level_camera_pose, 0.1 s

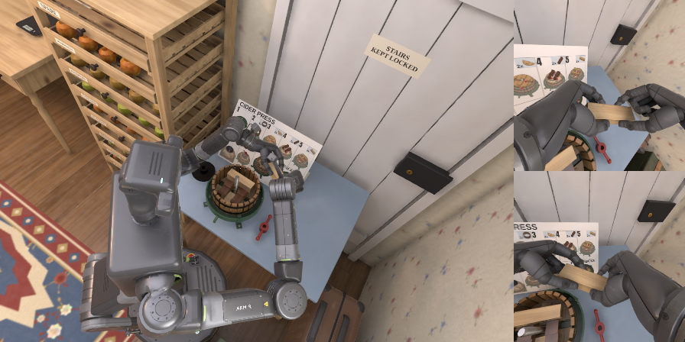R 217 949 589, -24 89 40, 88 2 47, 15, tips 15 26 124, 15 69 125, 7 44 66, -9 40 59, -21 40 54. L 194 954 636, 42 53 -74, -78 -20 -59, 31, tips 15 -22 125, 24 -66 126, 6 -70 125, -10 -43 56, -22 -42 51. Base. Camera 1225, 11 83 54, 99 -13 0
R554737397476589540588502547015t500500500i500500500m500500500r500500500l500500500 L549739409542553426422480441031t500500500i500500500m500500500r500500500l500500500 B500500500

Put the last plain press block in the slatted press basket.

R554737397476589540588502547000t502522494i503478493m500500498r500501498l500500499 L549738409542553426422480441033i500498500m500498500
